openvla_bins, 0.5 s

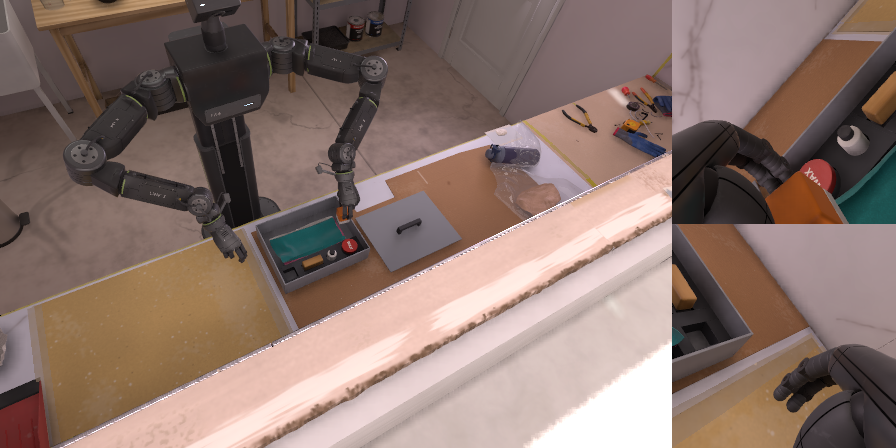R -311 85 1232, -7 56 83, 73 59 -34, 51, tips 12 7 105, 20 71 106, 6 71 106, -9 33 55, -18 33 50. L 26 -42 1363, -5 61 79, -30 -77 57, 33, tips 12 -16 105, 19 -61 106, 5 -61 105, -9 -36 47, -18 -35 42. Base. Camera 1248, 7 -56 -83

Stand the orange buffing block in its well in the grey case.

86 129 122 128 122 119 173 128 127 128 128 130 128 128 129 128 128 128 128 128 128 128 128 128 128 128 128 128 57 128 128 128 128 128 128 128 128 128 128 128 128 128 128 128 128 128 128
